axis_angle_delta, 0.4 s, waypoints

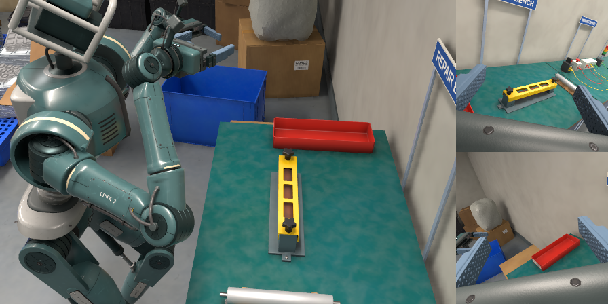R 376 -29 1367, 57 82 -7, 82 -57 -2, 110. L 334 411 1181, 73 -68 -7, -68 -73 5, 110. Base. Camera 452 -1077 1827, -2 81 -59, 100 3 0

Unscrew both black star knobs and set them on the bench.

right position: 0.0 -0.1 0.0
left position: 0.0 0.0 0.0
base: 4.1 4.7 -2.1
